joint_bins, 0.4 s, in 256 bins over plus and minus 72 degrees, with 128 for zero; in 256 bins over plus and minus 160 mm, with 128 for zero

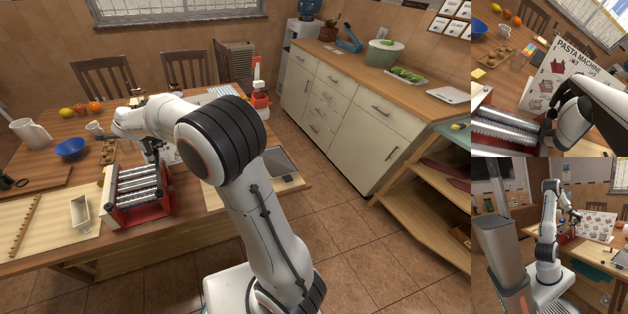R joints -30 24 94 -50 44 54, 680 283 136, 0 1 -100, 99 -16 0, 16, tips 24 40 155, 25 93 156, 9 61 102, -13 57 89, -31 57 80. Torso joints 417. Base. Head -18 46. Camera 18 133 725, 66 -21 -72, -30 -95 0

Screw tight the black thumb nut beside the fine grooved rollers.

129 122 136 127 125 130 30 128 128 128 127 128 128 128 128 129 128 128 131 128 128 130 128 128 128 128 128 128
